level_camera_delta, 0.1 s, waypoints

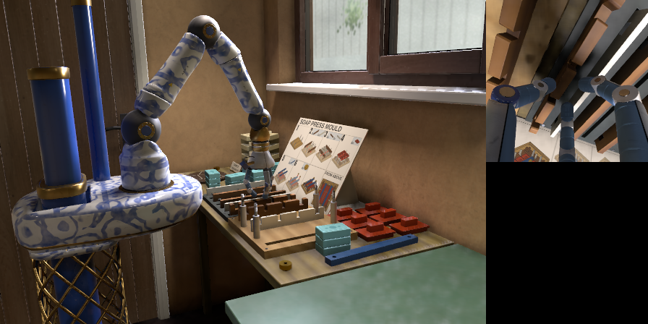R 47 412 1374, 0 100 0, -36 0 93, 33, tips 0 -24 146, 22 12 146, -21 13 147. Base. Camera 468, -1 21 98, 100 4 0

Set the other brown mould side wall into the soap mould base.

R500516500500500500499t500500500i499500500m500500500 B500500500
